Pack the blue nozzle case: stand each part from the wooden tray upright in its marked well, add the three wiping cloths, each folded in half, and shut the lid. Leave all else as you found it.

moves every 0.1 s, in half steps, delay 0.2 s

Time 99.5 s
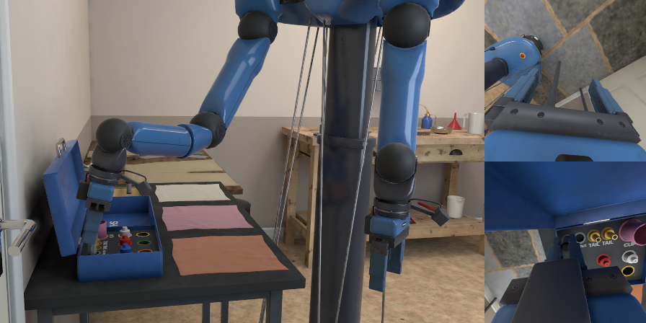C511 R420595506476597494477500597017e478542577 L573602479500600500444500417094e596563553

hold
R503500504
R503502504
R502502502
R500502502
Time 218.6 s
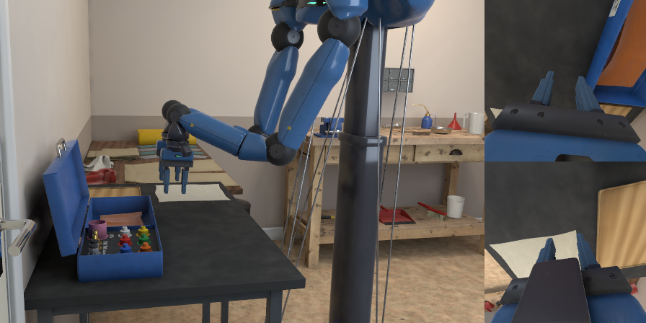C511 R441596665495600499403494476042e517561689 L451596621495600498403495476042e529557601

R511510595502500498500 L511510593502500498500
R511510593502500498500 L513510595502500498500
R513512593502500498500 L513510595502500498500
R511510595504500497500 L513510595502500498500
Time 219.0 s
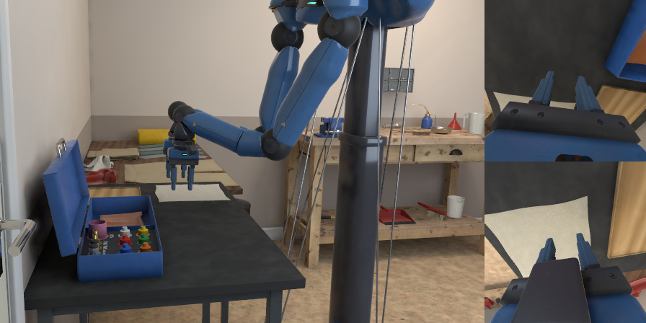C511 R444599689496600499403496476042e522563694 L455599645497600498403496476042e527555609

R511510595504500497500 L511510593502500498500
R512510587502500498500 L509508586502500498500
R510508577 L510506577
R508506566502500498500 L508506566502500500500
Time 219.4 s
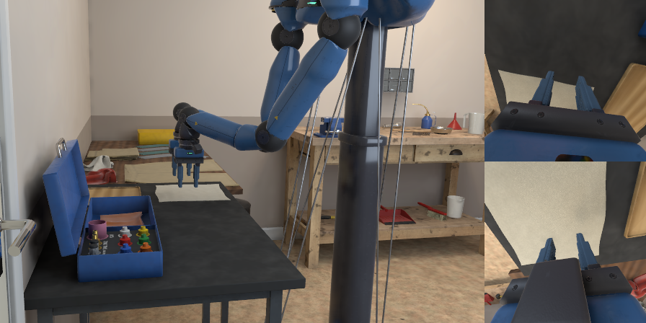C511 R447601710498600500403498476042e524563698 L457602666499600499403498476042e524550619

R507506556 L507506556
R505504544 L507504543502500498500
R503502534 L505502534
R501502522 L503502522
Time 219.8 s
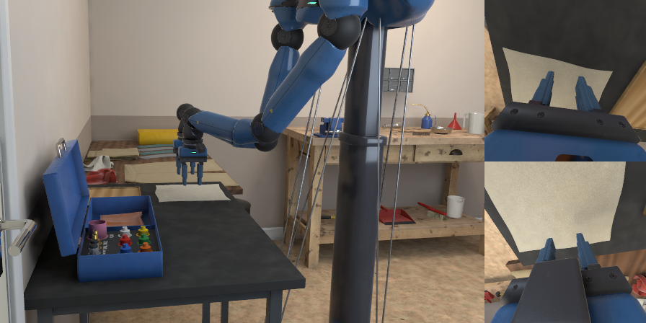C511 R449603724500600500403500476042e523563701 L459603680499600499403499476042e521545627

R502500514 L502502514
hold
hold
hold
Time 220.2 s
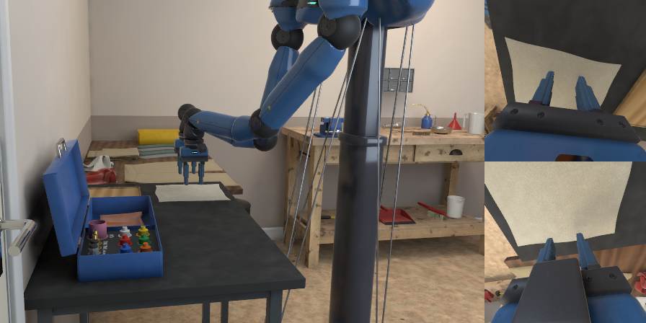C511 R449603728500600500403500476042e523563702 L460604684500600500403500476042e519542631

hold
R502510500 L500508500
R502520500 L500518500
R504532499500502498500 L500530498500502500500
R504542497 L500540498
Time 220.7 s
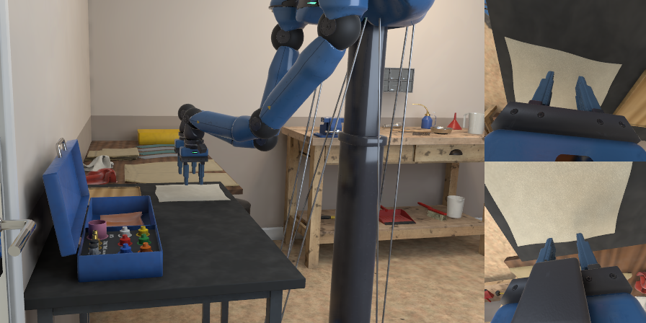C511 R449604728500600500403500476042e523563702 L460604684500600500403500476042e519542631

R504540497 L500538498
R504530499 L500528498
R504520499 L500520498
R502510500 L502512500
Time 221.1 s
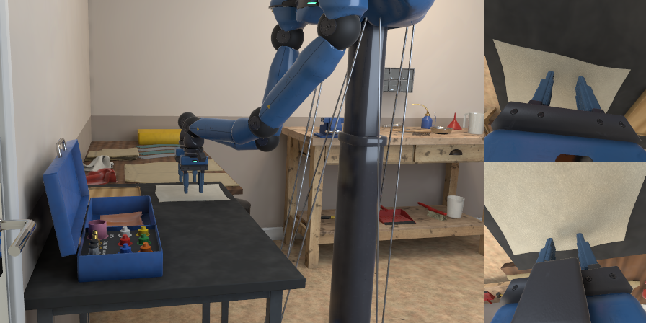C511 R450612728501600500403501477042e525563701 L460612684500600500403500477042e519541632

R502504498
L500500500
hold
hold
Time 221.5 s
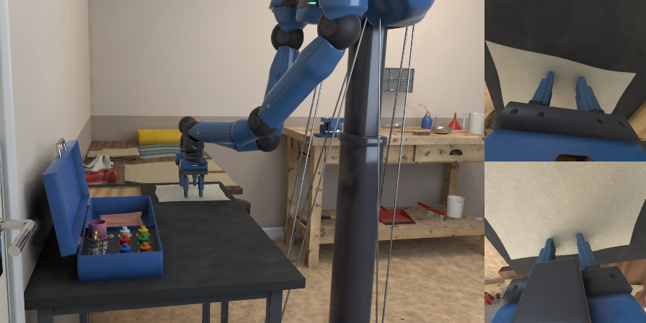C511 R451615728500600500403500477042e525563701 L460615684500600500403500477042e518541632

R500500500
R500502500 L500502500
R500506500 L500506500
R500506500 L500508500
R500506500 L500508500
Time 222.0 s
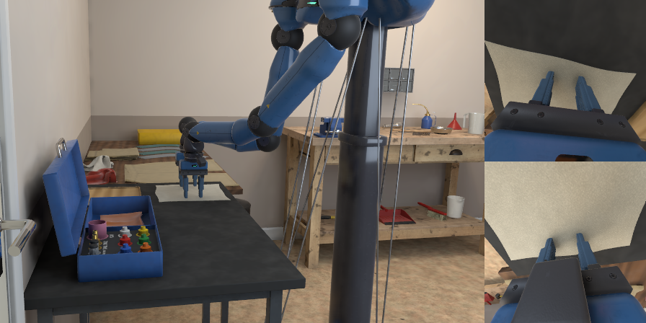C511 R451616728500600500403500477042e525563701 L460616684500600500403500477042e518541632

R500508500 L502508500
hold
hold
hold
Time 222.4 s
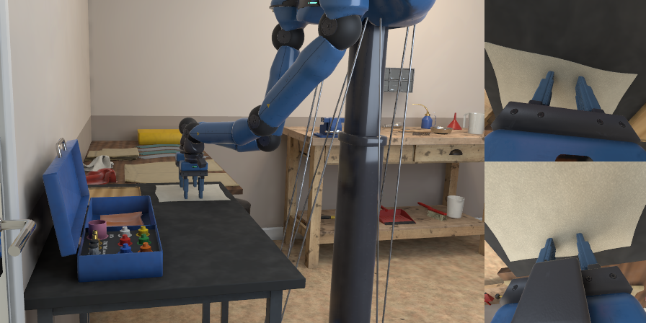C511 R451616728500600500403500477042e525563701 L460616684500600500403500477042e518540632

hold
R500508500500500498492 L500510500500500500492
L500508500
hold
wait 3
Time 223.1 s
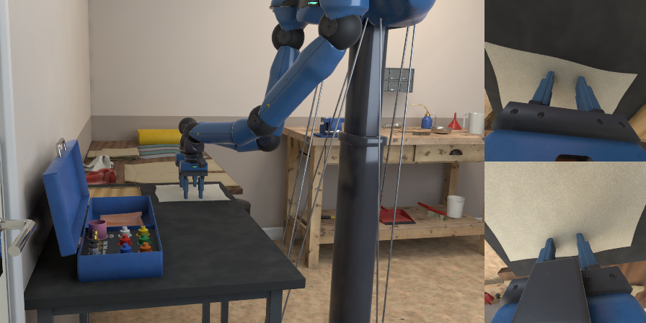C511 R451616728500600500403500477042e525563701 L460616684500600500403500477042e518540632

R502508502500500498493 L500508500500500500492
hold
hold
hold
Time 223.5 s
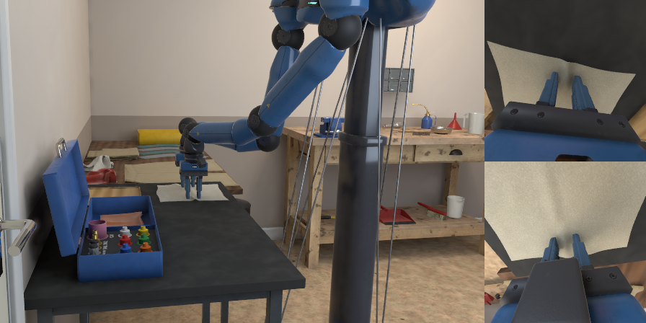C511 R450616728500600500403500477029e525563701 L460616684500600500403500477028e518540632

R502508500500500500493 L500508498500500498494
hold
R502508500500500498500 L502508500500500500500
R498502500500500500500 L498500500
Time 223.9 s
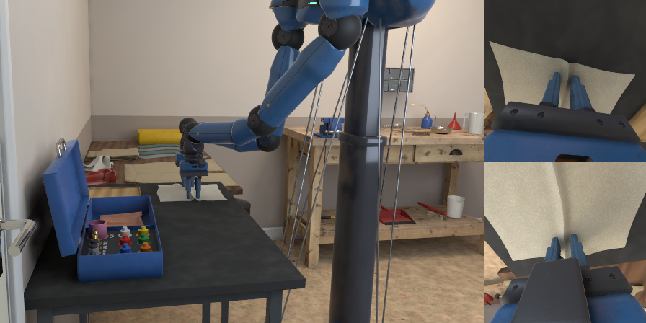C511 R450616728500600500403500477022e525563701 L460616684500600500403500477023e518540632

hold
hold
R500502500500500500503 L500500500500500500503
hold
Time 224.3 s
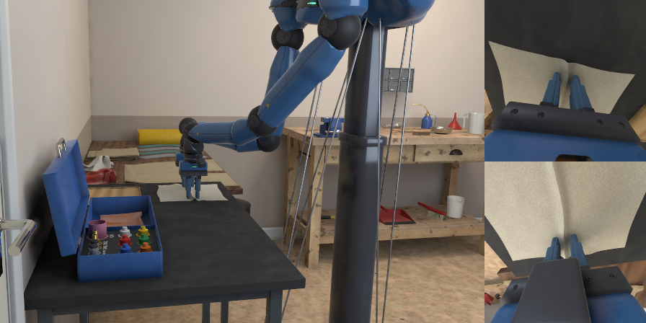C511 R450616728500600500403500477022e526563701 L460616684500600500403500477022e518540632

hold
L500504500
R500506500500500500496 L500506500
L500506500500500500496
hold
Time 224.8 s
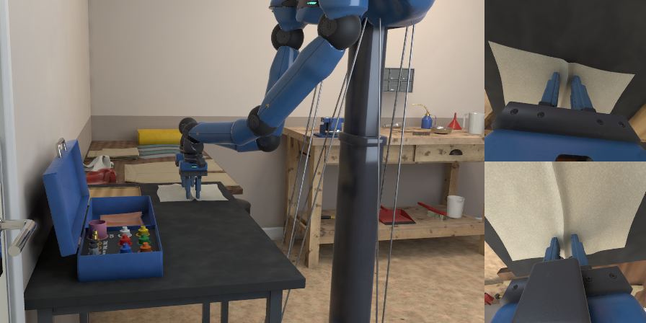C511 R450616728500600500403500477025e526563701 L460616684500600500403500477024e518540632

R500508500 L500508500
hold
hold
R498510500500500500497 L500508500500500498497
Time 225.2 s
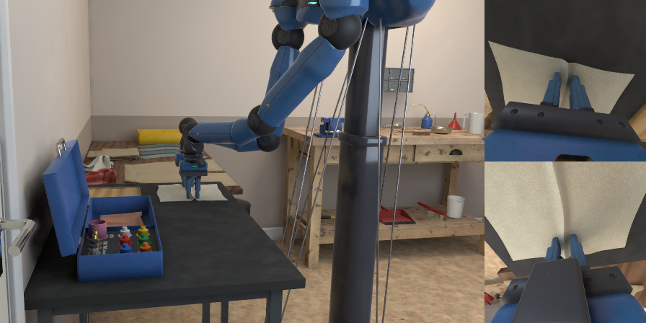C511 R450616728500600501403500477021e525563701 L460616684500600500403500477021e517540632

R498510500500500500495 L500508500500500498496
hold
R498508500
R498508500500500500495 L500510500500500500494
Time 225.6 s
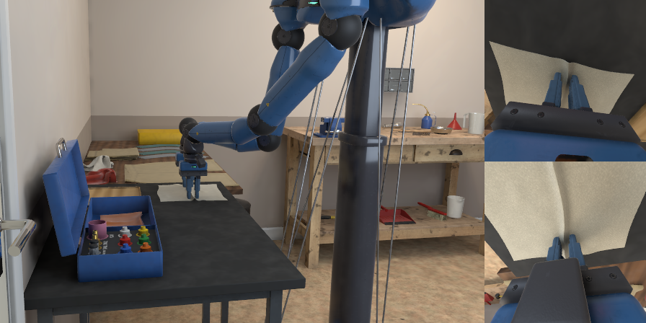C511 R450616728500600501403500477017e525563701 L459616684500600500403500477018e517539633

hold
R500508500498500500497
L502508500
R498502500500500500500 L498502500
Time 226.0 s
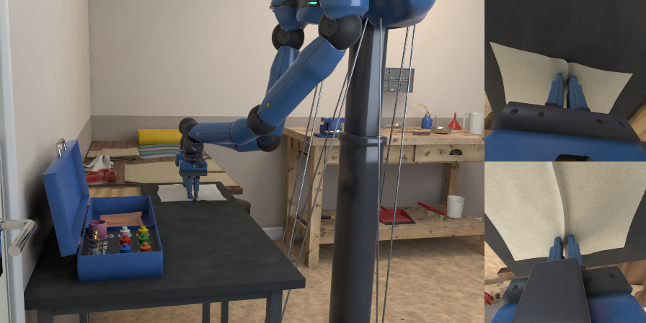C511 R450616728500600501403500477013e525563701 L459616684500600500403500477013e517540632

hold
hold
hold
R498502500500500500503
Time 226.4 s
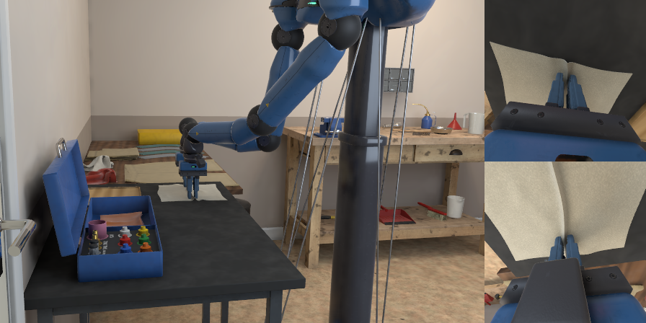C511 R450616728500600500403500477010e526563701 L459616684500600500403500477012e517540632

L498502500500500500497
R498504500 L498504500
R498506500 L498506500
R500508502500500500497
L500508500
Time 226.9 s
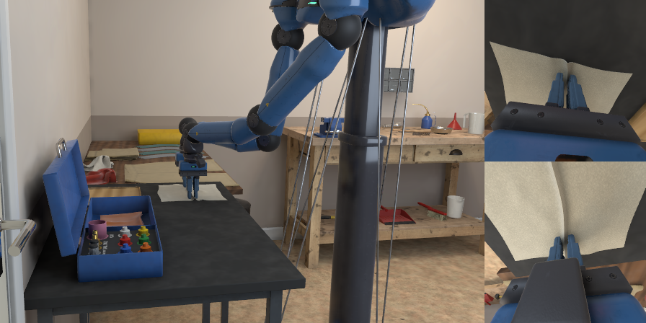C511 R450616728500600500403500477013e525563701 L459616684500600500403500477012e517540632

R498510500500500500497
R498510500500500500506
L500510500
R498510502500500500504 L500510500500500500497
R498508500
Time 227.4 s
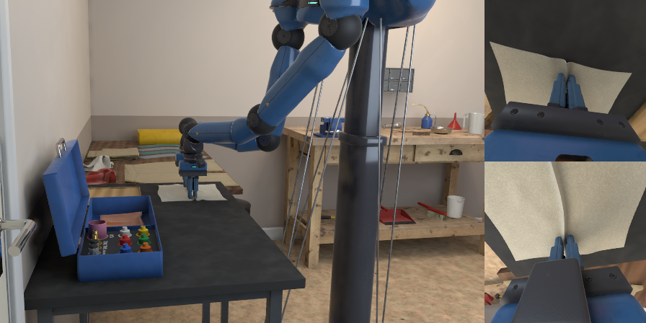C511 R450616728499600501403500477010e525563701 L459616684500600500403500477008e517539633

R498508500
L500508500500500500507
R498510500500500500490 L500508500500500500495
L500510500
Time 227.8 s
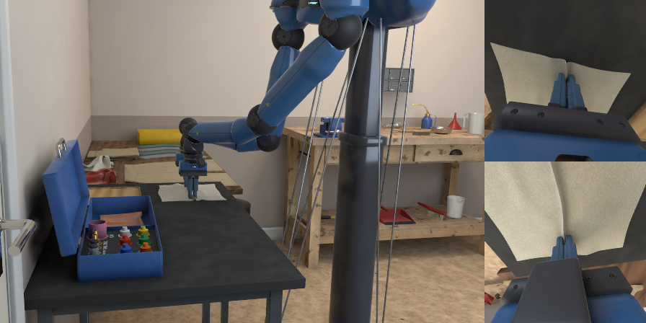C511 R450616728499600501403500477005e525563701 L459616684500600500403500477007e517539633

hold
R498508500
hold
L500508500
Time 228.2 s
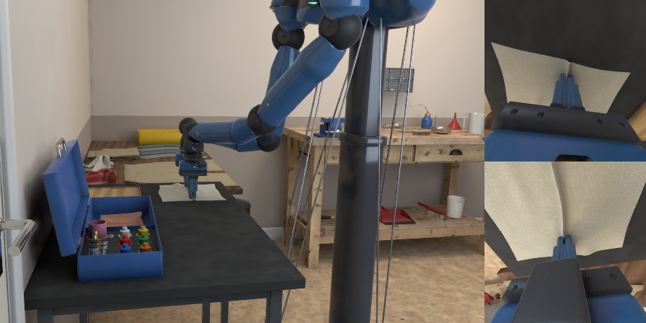C511 R450616728499600501403500477002e525563701 L459616684499600500403499477002e517540633

R498510500
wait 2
R498502500 L500502500
R498494500 L500494500
R498480500498500500500 L498480500
R498466500498500502500 L498466500498500502500
R498452498499500504500 L500454498
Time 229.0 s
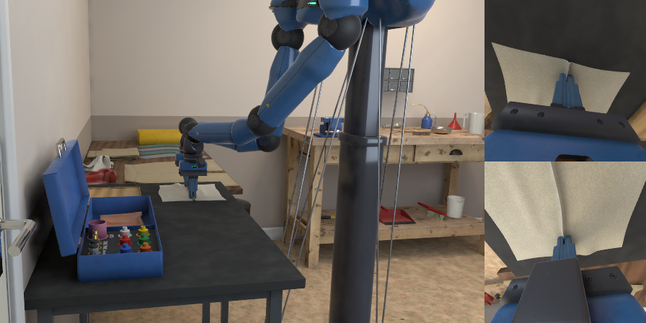C511 R450616728499600501403500477002e526563701 L459616684500600500403500477002e518540632

R498444498 L499444496499500504500
R495442495499500504500 L493442495499500504500
R489442492497498507500 L489444492497500507500
R484444488497498509500 L484444488497500509500
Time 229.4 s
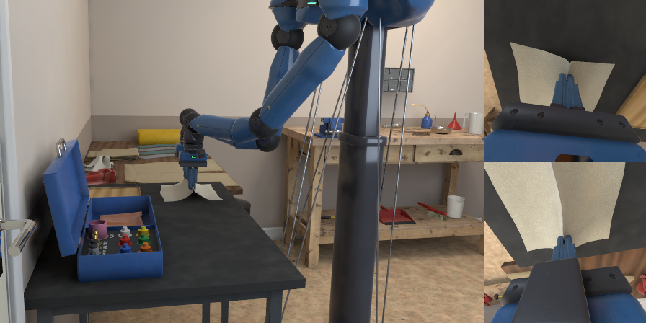C511 R449606728497600500403497477002e525563701 L459606684497600500403497477002e519542631

R481446485496500511500 L481444485498500510500
R479446479496500513500 L479446479496500513500
R476448473496500513500 L476450473496500513500
R477454467496500513500 L477454467496498513500
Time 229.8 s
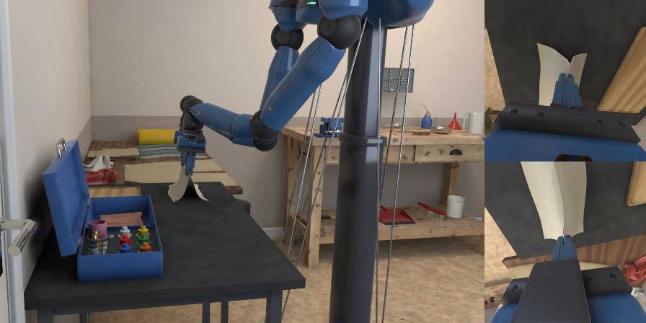C511 R446594725490600497403490477002e523563702 L455593682491600498403491477002e520543630

R478456463496500513500 L478456461496500513500
R479460457498500510500 L479462457496500511500
R480466452497500509500 L483466454497500509500
R484470450497500509500 L484468450497500509500
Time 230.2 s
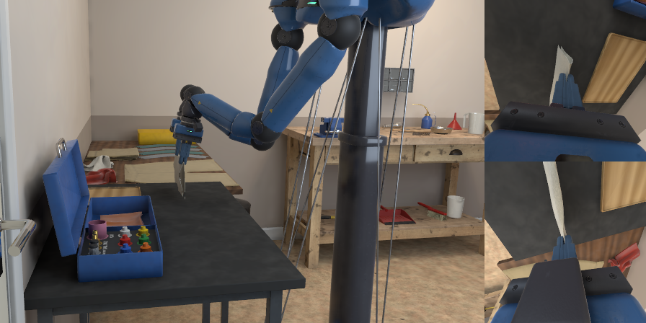C511 R441583718481598495405480477002e520562701 L450583674481598496405481477002e521545627

R486470450497500509500 L486470448497500509500
R486472450497500509500 L486474450497500509500
R487474454497500509500 L487476455497500509500
R488478461497500507500 L488480461
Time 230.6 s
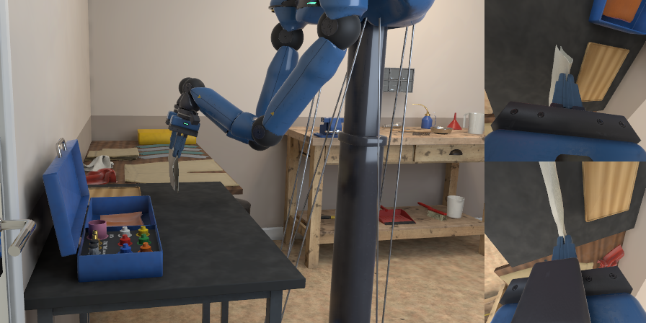C511 R437576707474596494406474477002e519562700 L446575664475597494406474478002e521547623

R489484471499500504500 L491484471499500504500
R493490483 L495488481499500504500
R496494488498500502500 L496494488
R499496494
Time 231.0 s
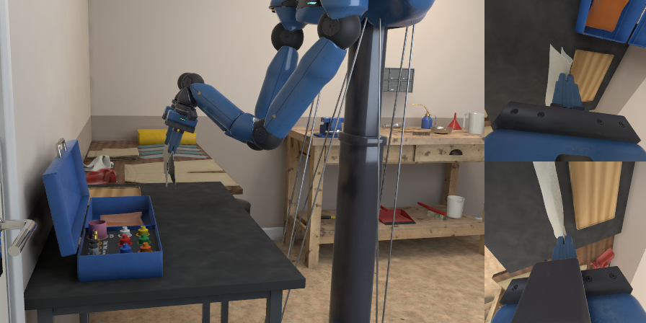C511 R434571699470595493408469478002e517561698 L444571655470595493407469478002e521549619

L500498500
hold
hold
hold
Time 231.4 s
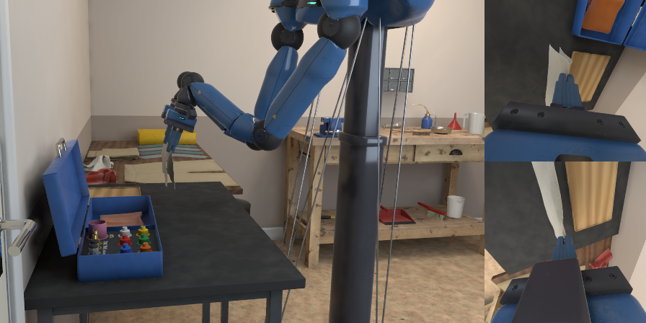C511 R434570697469595492408468478002e516561697 L443570653469595493408469478002e521549619

hold
hold
hold
hold
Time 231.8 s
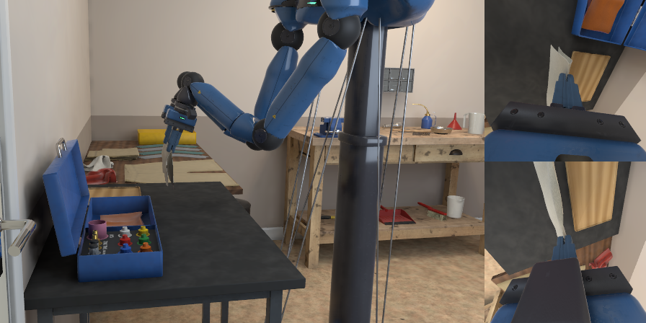C511 R434570697469595492408468478002e516561697 L443570654469595493408469478002e521549619

hold
hold
hold
hold
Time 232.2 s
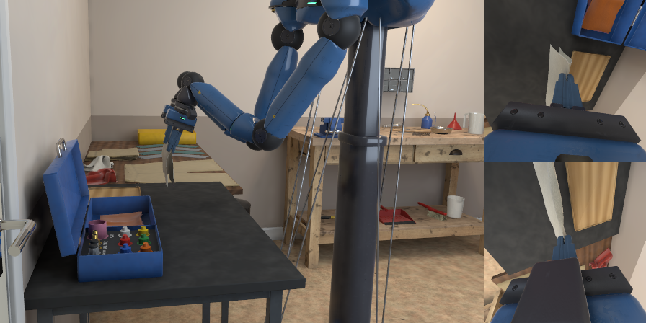C511 R434570697469595492408468478002e516561697 L443570654469595493408469478002e521549619

R501500494 L501500492
R500500486 L501498484
R500498476 L502498475
R501498465 L501500465498500502500
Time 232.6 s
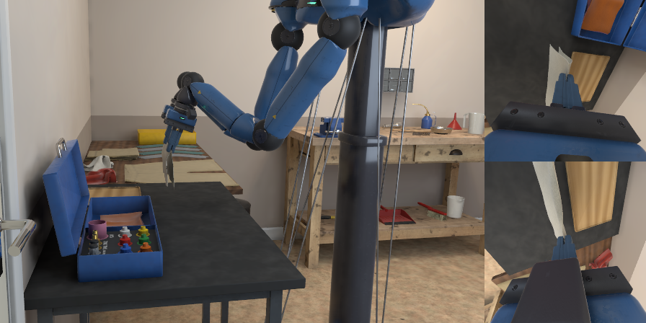C511 R434570696469595492408468478002e516561697 L443570652469595493408469478002e522549618

R501498453500500502500 L501500453
R501498443 L502498445
R502498437 L502498437
R502498433 L501498431
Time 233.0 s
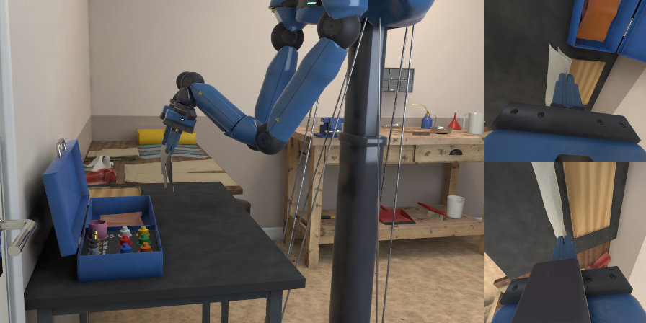C511 R434570688468595492408467478002e517561695 L443570644468595492408468478002e523551615

R501498431 L503498431
R501498431 L503498431500498502500
R502498433500498502500 L502498433
R501498431 L502498433498500502500
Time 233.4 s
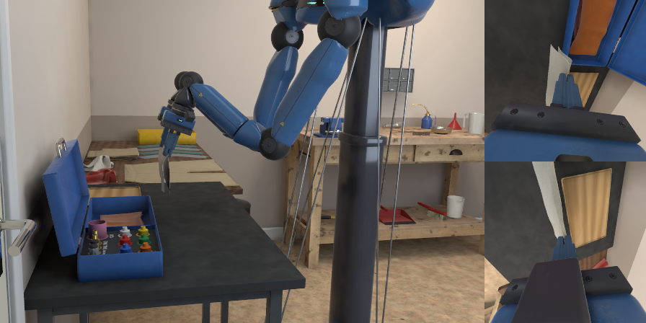C511 R434570673468595492408467478002e516561691 L444569629468595492408467478002e525554608

R501498431498500502500 L503498431
R501498431 L501498431
R501498431 L502498433
R499498431 L501498431
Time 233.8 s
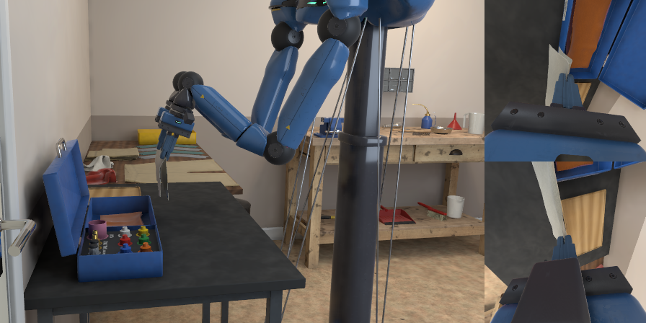C511 R434569657467594492409466478002e514560687 L444569614467594492408466478002e528556601

R498498434 L497498432498500502500
R493498432 L493498432
R487500433 L487498433
R480498436 L482498436
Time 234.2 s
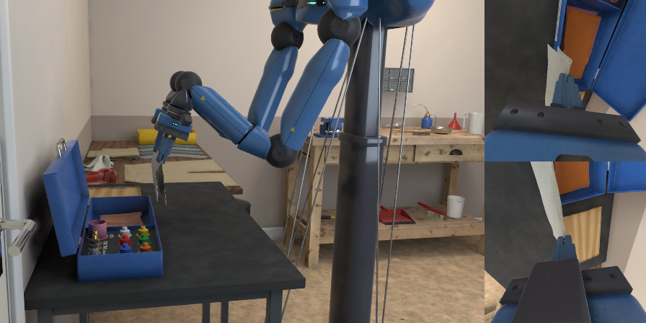C511 R434569642467594492409466478002e511558680 L443569598466594492409466478002e529557596

R472498438 L474500437
R466500440 L468500438
R463500443 L465500443
R461500445500500502500 L461500445
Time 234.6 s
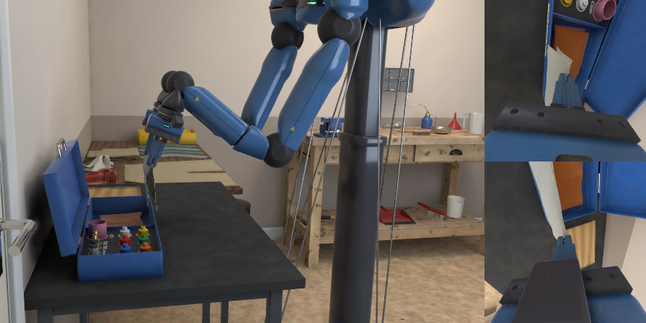C511 R428569628467594492409466478002e505554673 L438569584467594492409466478002e527556591

R454504451 L456504450
R449508457 L449506457
R442512469 L442510469
R440516479 L440516477
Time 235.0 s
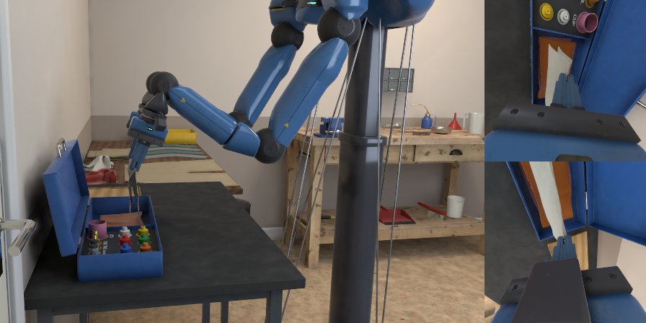C511 R420570617467594493409466478002e498548665 L430569573467594492409466478002e520553586

R443522487 L445522482
R450528490 L451526487
R460530492 L462530492
R469530495 L471530494
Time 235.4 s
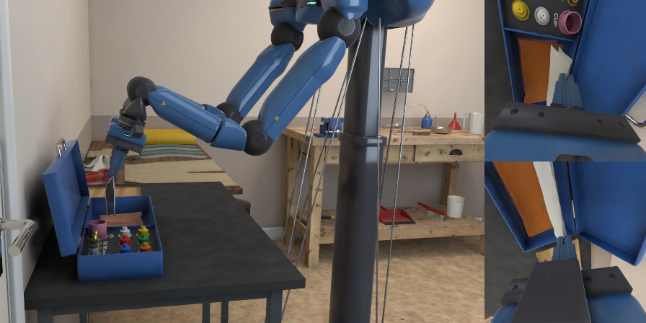C511 R406575611467594493409466478002e489541660 L416574567467594492409466478002e511547583

R475528496 L477528496
R481526497 L481526497
R486522498 L488520498
R492518499 L492516499
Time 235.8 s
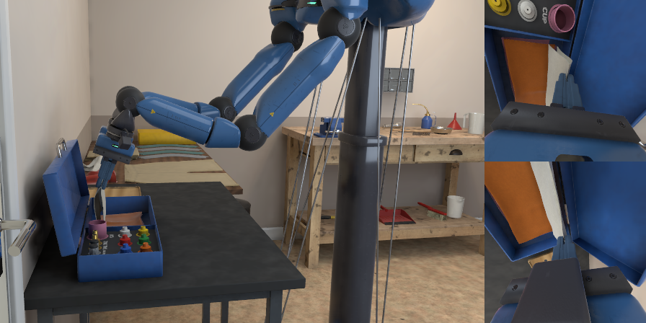C511 R400581609467594493409466478002e485536659 L410580566467594492409466478002e507544582

R496510501 L494512499
R496504501 L498506498
R498502500
L500500500
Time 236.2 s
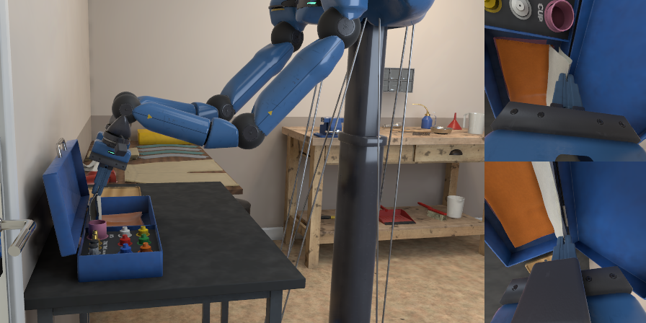C511 R397585609467594492409466478002e483534658 L408584565467594492409465478002e505542582

hold
hold
hold
hold
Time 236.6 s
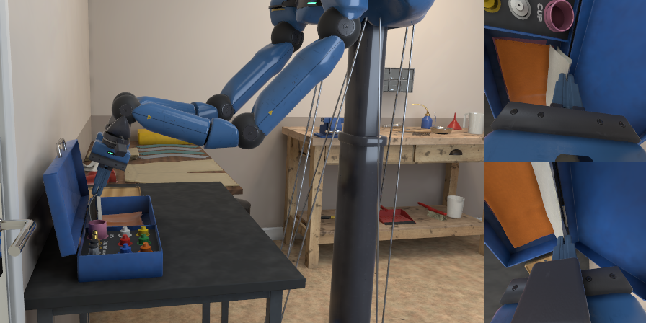C511 R397585609467594492409466478002e483534658 L407585565466594492409465478002e505542582

hold
hold
hold
hold
